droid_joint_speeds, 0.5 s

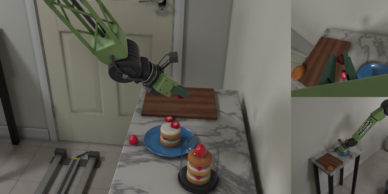R joints -4 39 106 43 -22 150, 1020 8 90, 78 -19 -60, -24 -97 0, 22. Torso joints 572. Base. Camera 361 -632 604, 54 68 -50, 78 -62 -1

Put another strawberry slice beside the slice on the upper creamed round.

[0.11, -0.17, 0.42, -0.44, -0.18, 0.45, 0.80, 0.000, 0.000, 0.000, 0.000]
